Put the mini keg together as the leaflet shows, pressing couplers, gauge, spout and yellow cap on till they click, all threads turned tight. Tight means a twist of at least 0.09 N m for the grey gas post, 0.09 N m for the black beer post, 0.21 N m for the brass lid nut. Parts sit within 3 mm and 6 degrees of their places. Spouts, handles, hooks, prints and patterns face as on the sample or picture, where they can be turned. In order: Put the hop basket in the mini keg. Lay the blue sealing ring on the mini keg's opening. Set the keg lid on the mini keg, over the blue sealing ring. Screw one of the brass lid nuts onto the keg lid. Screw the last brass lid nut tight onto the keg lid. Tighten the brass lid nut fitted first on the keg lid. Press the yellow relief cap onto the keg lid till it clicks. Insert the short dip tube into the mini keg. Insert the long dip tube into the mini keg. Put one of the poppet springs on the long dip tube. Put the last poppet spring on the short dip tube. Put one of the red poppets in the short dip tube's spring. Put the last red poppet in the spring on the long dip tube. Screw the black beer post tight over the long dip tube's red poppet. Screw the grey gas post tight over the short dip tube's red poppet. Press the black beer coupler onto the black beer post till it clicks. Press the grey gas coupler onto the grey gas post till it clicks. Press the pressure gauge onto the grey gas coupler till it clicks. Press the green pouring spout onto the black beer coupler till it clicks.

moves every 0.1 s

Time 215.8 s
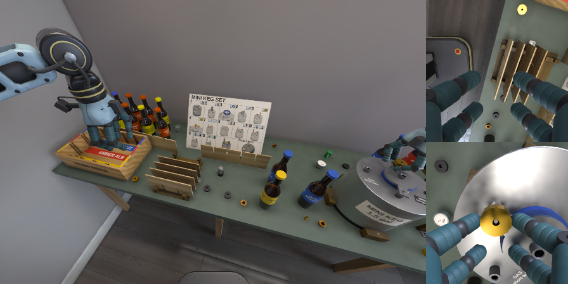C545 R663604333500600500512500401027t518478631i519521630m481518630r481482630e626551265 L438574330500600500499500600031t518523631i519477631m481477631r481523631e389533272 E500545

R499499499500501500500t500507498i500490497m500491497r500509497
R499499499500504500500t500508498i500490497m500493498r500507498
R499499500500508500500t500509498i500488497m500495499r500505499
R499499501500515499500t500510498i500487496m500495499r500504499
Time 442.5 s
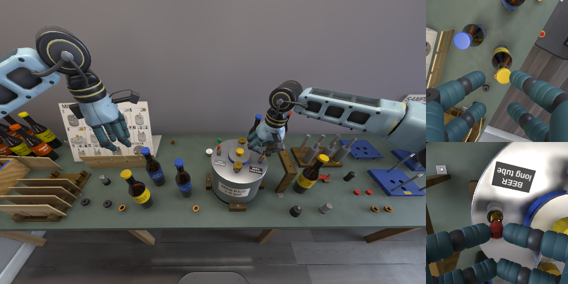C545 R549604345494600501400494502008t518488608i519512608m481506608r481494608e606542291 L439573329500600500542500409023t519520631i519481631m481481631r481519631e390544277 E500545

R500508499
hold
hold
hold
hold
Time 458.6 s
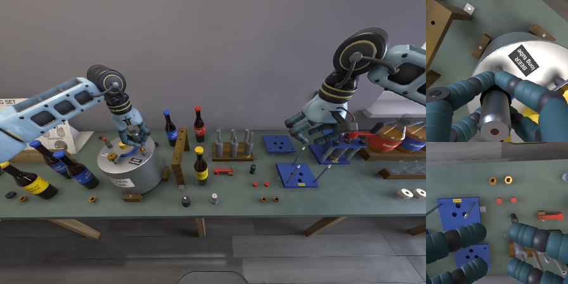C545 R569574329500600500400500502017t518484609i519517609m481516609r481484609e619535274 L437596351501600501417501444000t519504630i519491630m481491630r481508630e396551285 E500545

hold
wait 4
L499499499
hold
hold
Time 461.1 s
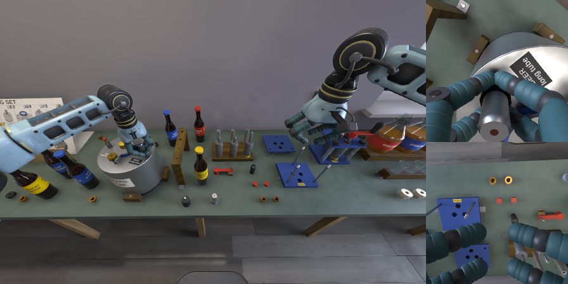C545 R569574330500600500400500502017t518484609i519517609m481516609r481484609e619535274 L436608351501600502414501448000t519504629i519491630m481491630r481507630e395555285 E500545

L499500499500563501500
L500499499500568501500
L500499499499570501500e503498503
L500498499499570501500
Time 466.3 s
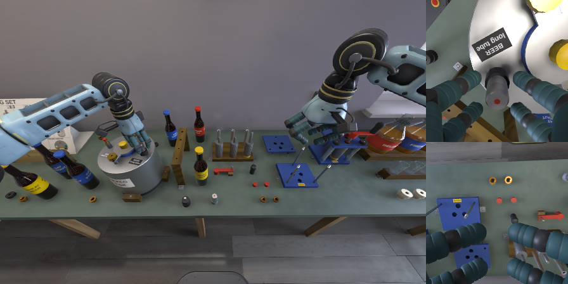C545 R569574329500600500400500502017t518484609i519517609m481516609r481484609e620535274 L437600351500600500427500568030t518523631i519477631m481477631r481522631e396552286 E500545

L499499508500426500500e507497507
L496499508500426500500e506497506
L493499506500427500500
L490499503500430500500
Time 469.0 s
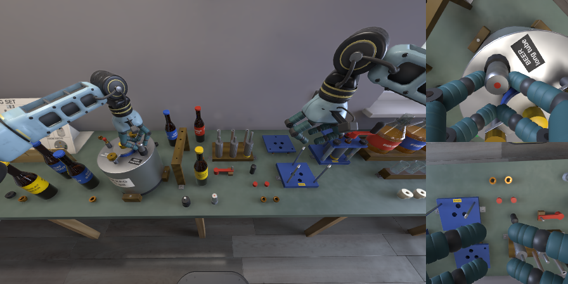C545 R569574329500600500400500502017t518484609i519517609m481516609r481484609e620535274 L434600354500600500421500438018t518517631i519483631m481494627r481506627e397551287 E500545

L507499502500547500500
L509499502500562500500
L510499500500567500500
L511499498500569500500
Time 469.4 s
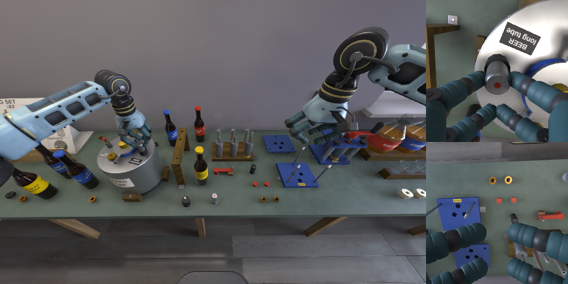C545 R569574329500600500400500502017t518484609i519517609m481516609r481484609e620535274 L436600355500600500400500496018t518517631i519483631m481494627r481506627e399551288 E500545

L511499496500570500500e503498502
L510499494500570500500e503497503
L509499492500570500500
L507499490500569500500
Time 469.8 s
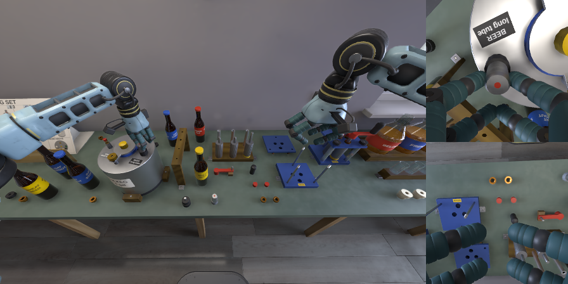C545 R569574329500600500400500502017t518484609i519517609m481516609r481484609e620535274 L440601354500600500429500571018t518517631i519484631m481494627r481506627e400551289 E500545

L505499489500569500500
L503499488500569500500
L502499488500570500500
L499499488500570500500
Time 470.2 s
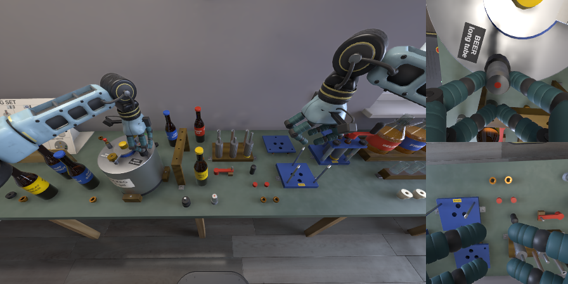C545 R569574329500600500400500502017t518484609i519517609m481516609r481484609e620535274 L441601350500600500503500600018t518517631i519484631m481494627r481506627e398552287 E500545

L497499488500570500500
L495499489500569500500
L493499490500569500500
L492499492500569500500e495498493
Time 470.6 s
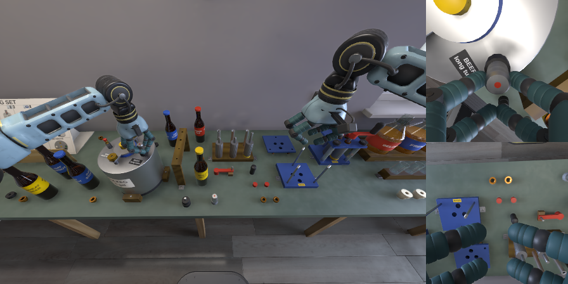C545 R569574329500600500400500502017t518484609i519517609m481516609r481484609e620535273 L440601347500600500575500566018t518517631i519484631m481494627r481506627e395552284 E500545

L491499494500570500500e495496494
L490499496500570500500
L490499498500570500500
L490499501500570500500
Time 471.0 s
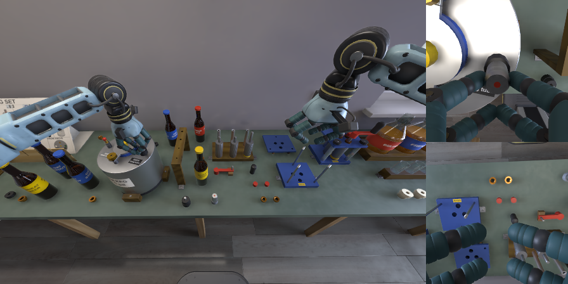C545 R569573329500600500400500502017t518484609i519517609m481516609r481484609e620535274 L436600346500600500599500489018t519517631i519483631m481494627r481506627e393551282 E500545

L490499503500569500500
L491499505500569500500
L493499506500570501500
L495499508500570501500
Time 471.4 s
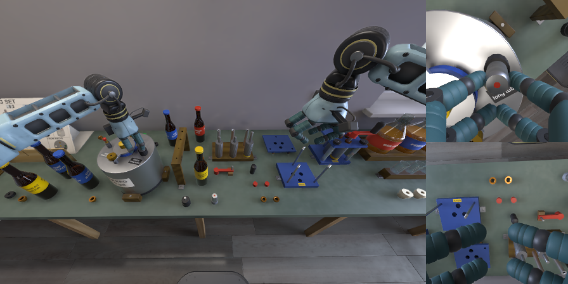C545 R569573329500600500400500502017t518484609i519517609m481516609r481484609e620535274 L433600348500600500560500420018t519517631i519483631m481494627r481506627e393551282 E500545

L497499508500570500500
L499499509500570500500e506498506
L500499509500566500500t500492497i500513495m500505498r500496498e507496507
L501499505500545500500t500497499i500505498m500502499r500498499e505496505
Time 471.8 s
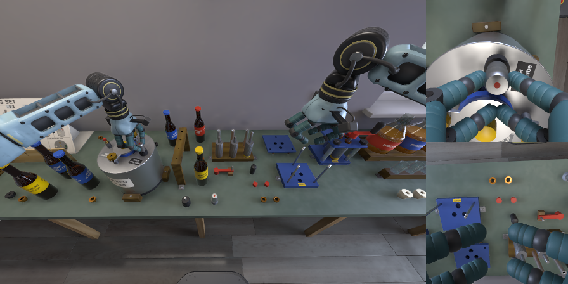C545 R569574329500600500400500502017t518484609i519517609m481516609r481484609e620535274 L432601351500600500483500401018t518517631i519483631m481493628r481506627e395551284 E500545

L500499502500520500500t500501500i500499500m500499500r500501500e503500503
L500499498500498500500t500503500i500497500m500497500r500503500
L499499496500483500500t500505500i500496500m500495500r500505500
L499500493501463500500t500506500i500495500m500490502r500511502
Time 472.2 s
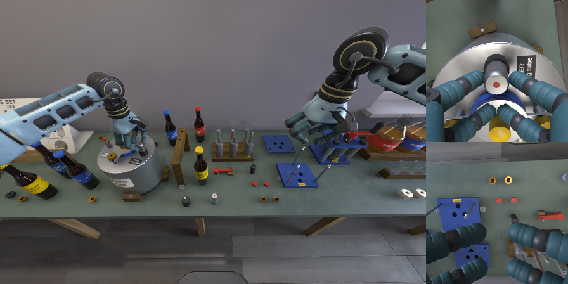C545 R569574329500600500400500502017t518484609i519517609m481516609r481484609e620535274 L432600352500600500473500404024t518520631i519480631m481491628r481509628e395551285 E500545

L500500490501445500500t500503500i500498500m500489503r500511503
L502500489500432500500m500491503r500510503
L504499488500428500500m500494502
L506499489500427500500m500496501r500504501
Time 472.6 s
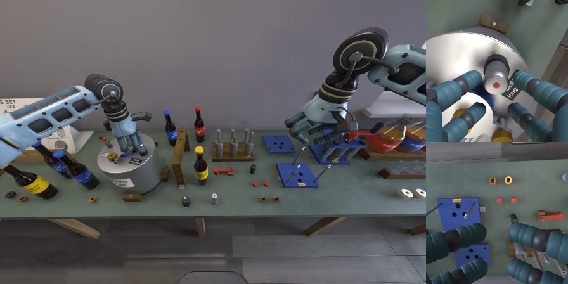C545 R569574330500600500400500502017t518484609i519517609m481516609r481484609e620535274 L433601349500600500532500405030t518523631i519477631m481481631r481519630e394552283 E500545

L507499490500426500500e499497498
L509500492500426500500
L510500495500426500500
L511499497500426500500
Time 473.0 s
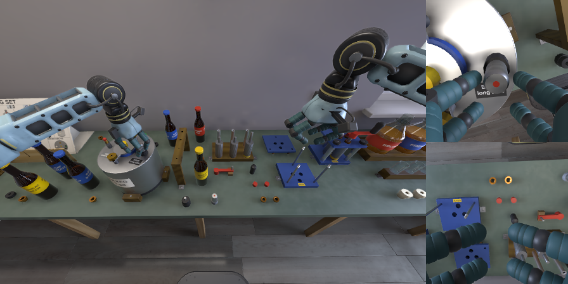C545 R569574330500600500400500502017t518484609i519517609m481516609r481484609e620535274 L436601346500600500596500474030t518523631i519477631m481478631r481522631e393551283 E500545

L511499500501426500500
L511499502501426500500
L511500504501426500500
L509500506500426500500e509499509
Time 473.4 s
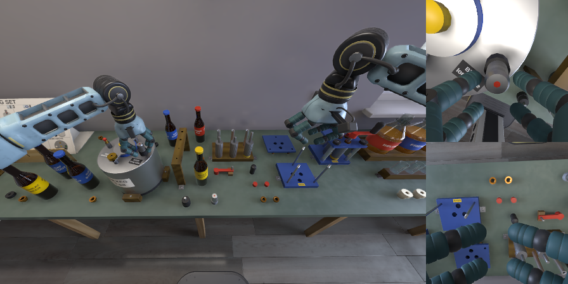C545 R569574330500600500400500502017t518484609i519517609m481516609r481484609e620535274 L439601347500600500582500557030t518523631i519477631m481478631r481522631e395552284 E500545

L507500508500426500500e509498509
L505499509500427500500e510497510
L502499510501427500500e509498509
L500499510501426500500e508499508
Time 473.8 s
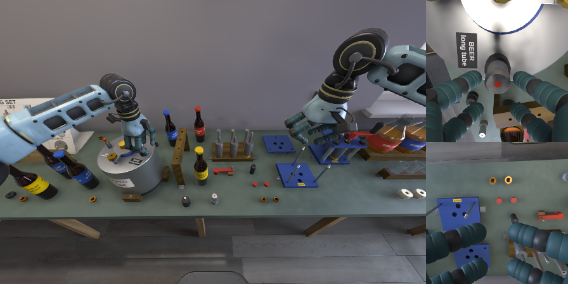C545 R569574329500600500400500502017t518484609i519517609m481516609r481484609e619535274 L441601350500600500510500600030t518523631i519477631m481478631r481522631e398551287 E500545

L497499510501426500500e506498505
L495499509501426500500e506500506
L493499508500426500500e504499503
L492499506500426500500e502499501
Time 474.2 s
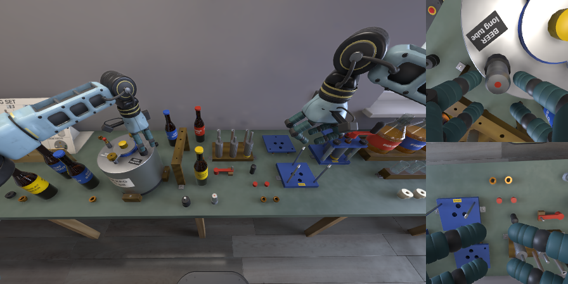C545 R569574329500600500400500502017t518484609i519517609m481516609r481484609e619535274 L440600354500600500430500571030t518523631i519477631m481478631r481522631e399551289 E500545

L490500504500426500500
L489500502501427500500
L488499499501427500500
L488499497500427500500
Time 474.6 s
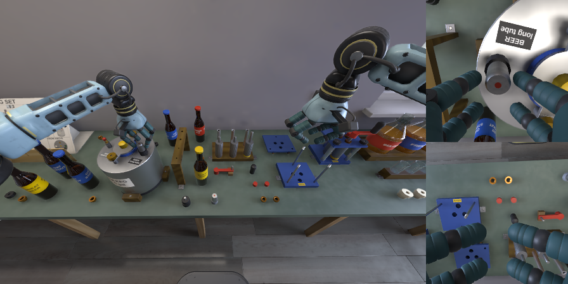C545 R569573329500600500400500502017t518484609i519517609m481516609r481484609e619535274 L436600355500600500400500493030t518523631i519477631m481478631r481522631e399550288 E500545

L490499495500430500500
L493500495500448500500
L496500497500470500500
L498500498500487500500
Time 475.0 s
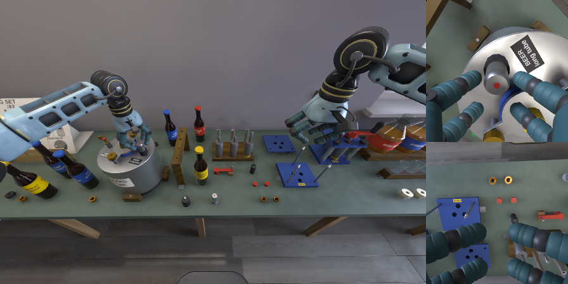C545 R569573329500600500400500502017t518484609i519517609m481516609r481484609e620535274 L434600354500600500424500436030t518523631i519477631m481478631r481522631e397551287 E500545

hold
hold
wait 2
L501499499t500494500i500506500m500505500r500495500
Lt500489500i500511500
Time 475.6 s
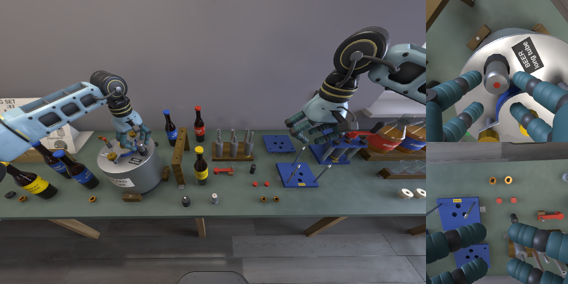C545 R569573329500600500400500502017t518484609i519517609m481516609r481484609e619535274 L433600354500600500428500430029t518523631i519478631m481478631r481522631e397551287 E500545

Lt500493500i500506500m500505500r500495500
Lt500501500i500501500m500505500r500495500
Lm500505500r500495500
Lt500496499i500505498m500502499r500498499
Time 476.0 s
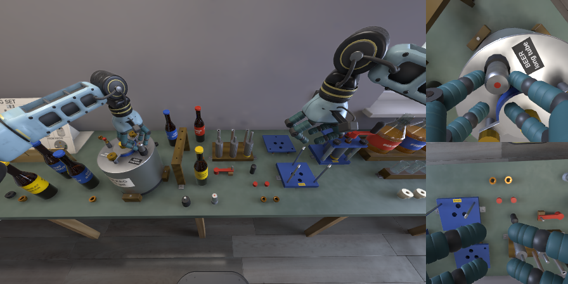C545 R569573330500600500400500502017t518484609i519517609m481516609r481484609e620535274 L434600354500600500428500431021t518519632i519482632m481484631r481516631e397551287 E500545

Lt500491497i500511496m500507497r500493497
Lt500487496i500517494m500512495r500488495
Lt500487495i500519492m500513494r500487494
L500499499500503500500i500518493r500492496
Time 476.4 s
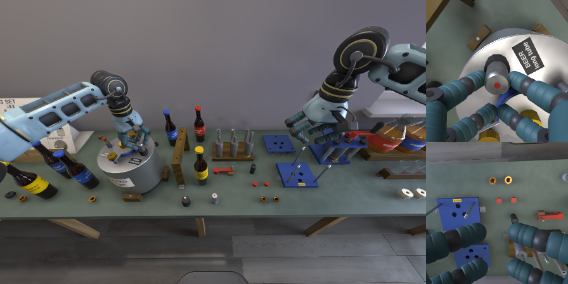C545 R569573329500600500400500502017t518484609i519517609m481516609r481484609e620535274 L434600354500600500428500431018t518517631i519483631m481494628r481506628e397551287 E500545

L501499500500509500500
L504499501500528500500t500488496m500505498
L507499502500547500500
L510499502500561500500
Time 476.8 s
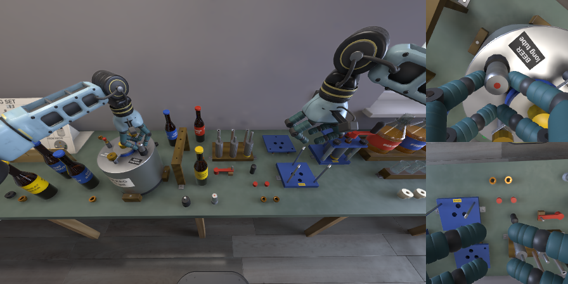C545 R569573329500600500400500502017t518484609i519517609m481516609r481484609e620535274 L435600355500600500412500453018t518517631i519483631m481494627r481506627e398551287 E500545

L511499501500567500500
L511499499500569500500
L511499497500569500500e503498502
L511499494500569500500e503497503
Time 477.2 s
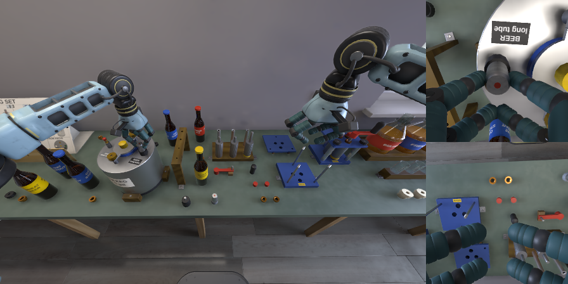C545 R569573329500600500400500502017t518484609i519517609m481516609r481484609e620535274 L438600355500600500405500530018t518517631i519483631m481494628r481506627e400551289 E500545

L510499493500569500500
L508499491500569500500
L507499490500569500500
L504499488500569500500
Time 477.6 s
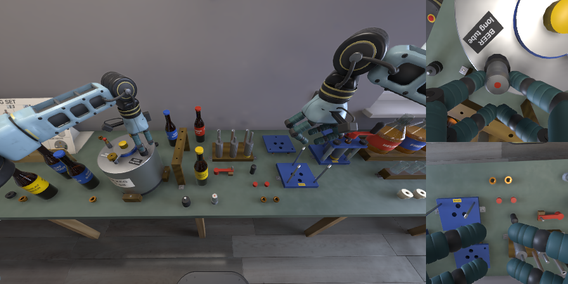C545 R569574329500600500400500502017t518484609i519517609m481516609r481484609e620535274 L441601353500600500456500590017t519517631i519484631m481494628r481506627e399551288 E500545

L503499488500569500500
L500499488499569500500
L498499488499569500500
L496499489500569500500
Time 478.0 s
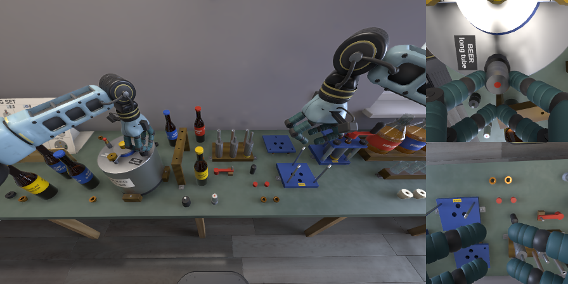C545 R569574329500600500400500502017t518484609i519517609m481516609r481484609e620535274 L441601349500600500535500594018t519517631i519483631m481494628r481506627e397552286 E500545

L495499490500569500500e493498492
L493499491500569500500
L492499493500569500500
L490499495500569500500
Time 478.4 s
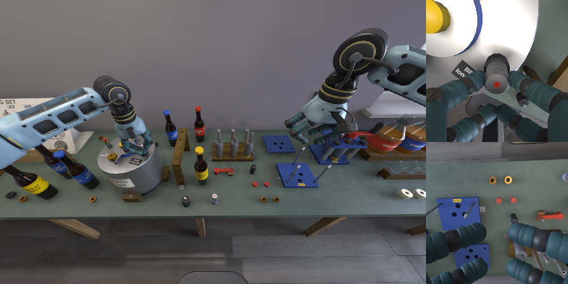C545 R569574329500600500400500502017t518484609i519517609m481516609r481484609e620535274 L439601347500600500588500548017t519516631i519483631m481494628r481506627e395552284 E500545

L490499497500569500500
L490499499500569500500
L490499501500569500500
L491499504500569500500
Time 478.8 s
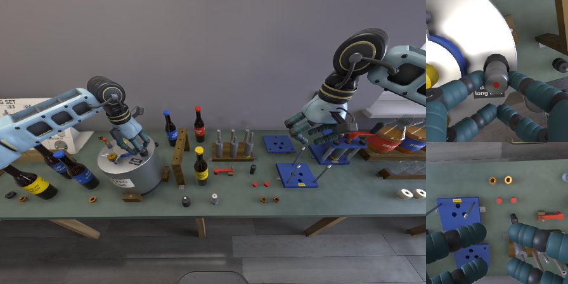C545 R569574329500600500400500502017t518484609i519517609m481516609r481484609e620535273 L435601346500600500591500459017t519516631i519483632m481494628r481506627e393552282 E500545

L492499505500569500500e503498502
L494499507500569501500e505497506
L495499508500569500500
L498499509500570500500
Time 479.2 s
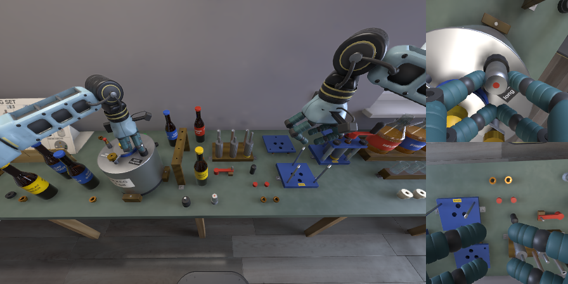C545 R569574329500600500400500502017t518484609i519517609m481516609r481484609e620535274 L433601349500600500533500406017t519516631i519482632m481494628r481506627e394552283 E500545

L499499509500566500500
L500499506500547500500
L501499503
hold
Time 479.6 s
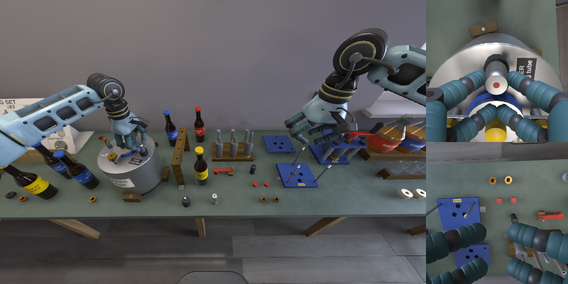C545 R569574329500600500400500502017t518484609i519517609m481516609r481484609e620535274 L432601352500600500474500403017t519516631i519483632m481494628r481506627e395552285 E500545

L500499499501502500500
L500499499
hold
L500499499500500500500
Lt500494498i500510497m500503499r500497499
Lt500499500i500499500m500499500r500499500
Lt500502500i500498500m500498500r500502500
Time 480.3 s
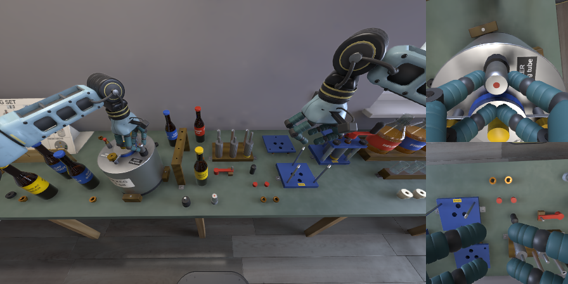C545 R569574330500600500400500502017t518484609i519517609m481516609r481484609e620535274 L432601352500600500472500404020t519517631i519481632m481493628r481507628e395552285 E500545

Lt500504500i500496500m500496500r500504500
Lt500506499i500495499m500491501r500510501
Li500497499m500489502r500511502
Lt500502500m500490503r500510503
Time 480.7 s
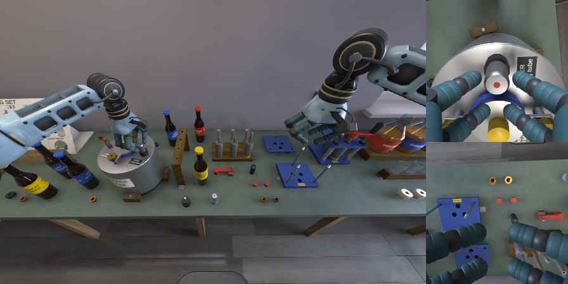C545 R569574330500600500400500502017t518484609i519517609m481516609r481484609e620535274 L432601352500600500472500404030t519523631i519477631m481484629r481516629e395552285 E500545

Lm500493502r500507502
L500499499500499500500
L500499498500497500500m500497501r500503501
L500500498500492500500
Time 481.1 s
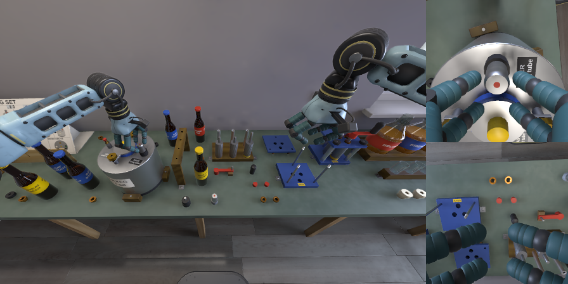C545 R569574329500600500400500502017t518484609i519517609m481516609r481484609e620535274 L432601352500600500474500403030t519523631i519477631m481478631r481521631e395552285 E500545

L500500496500486500500
L500500494500472500500
L500499491500454500500
L501499490500439500500
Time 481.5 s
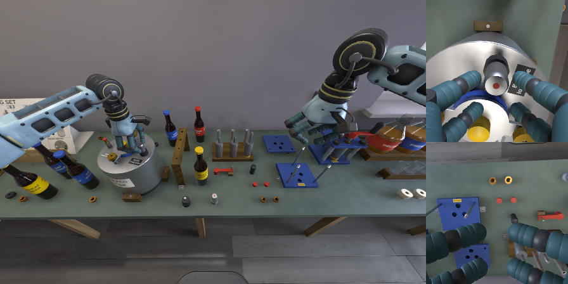C545 R569574329500600500400500502017t518484609i519517609m481516609r481484609e620535274 L432601350500600500512500401030t519523631i519477631m481478631r481522631e394552284 E500545

L503499489500432500500e497498495
L505499489500429500500e498497498
L507499490500428500500e499498499
L509500492500428500500e501499501
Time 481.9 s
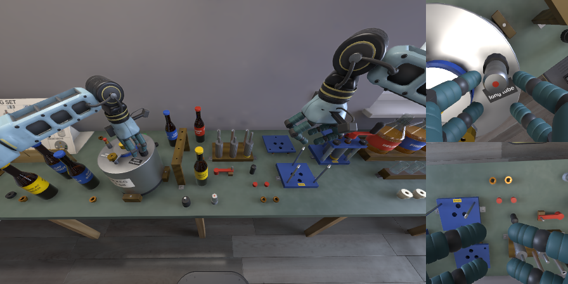C545 R569574330500600500400500502017t518484609i519517609m481516609r481484609e620535274 L434601347500600500581500442030t519523631i519477631m481478631r481522631e393552282 E500545

L510500495500428500500
L511500497500428500500
L511499499500428500500
L511499501501428500500
